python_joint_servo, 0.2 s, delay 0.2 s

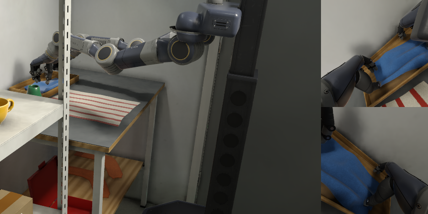R joints -7 71 40 20 -29 -46 -14, 782 -182 24, 7 1 -100, 100 7 7, 89, tips 15 -8 124, 24 96 126, 6 95 125, -10 41 66, -21 39 59. L joints -11 75 -41 20 26 -55 23, 747 3 60, 1 0 -100, -99 10 -1, 34, tips 15 -23 124, 24 -71 126, 6 -71 125, -10 -40 66, -21 -39 60. Torso joints 518. Base. Camera -117 1441 569, 20 -92 -34, -96 -25 10
right.servo_j([-0.124, 1.237, 0.704, 0.355, -0.500, -0.805, -0.236])
right.gripper.move(0.089)
right.move_thumb(0.015, -0.008, 0.124)
right.move_index(0.024, 0.096, 0.126)
right.move_middle(0.006, 0.095, 0.125)
right.move_ring(-0.010, 0.041, 0.066)
right.move_little(-0.021, 0.039, 0.059)
left.servo_j([-0.200, 1.315, -0.710, 0.353, 0.446, -0.967, 0.394])
left.gripper.move(0.034)
left.move_thumb(0.015, -0.023, 0.124)
left.move_index(0.024, -0.071, 0.126)
left.move_middle(0.006, -0.071, 0.125)
left.move_ring(-0.010, -0.040, 0.066)
left.move_little(-0.021, -0.039, 0.060)
torso.move(0.518)
base.move(0.000, 0.000, 0.000)

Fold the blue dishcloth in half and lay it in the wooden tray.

right.servo_j([-0.166, 1.168, 0.733, 0.471, -0.420, -0.705, -0.325])
right.gripper.move(0.080)
right.move_thumb(0.015, 0.001, 0.125)
right.move_middle(0.006, 0.096, 0.125)
left.servo_j([-0.202, 1.318, -0.709, 0.346, 0.447, -0.965, 0.392])
left.move_thumb(0.015, -0.022, 0.124)
left.move_little(-0.021, -0.039, 0.059)
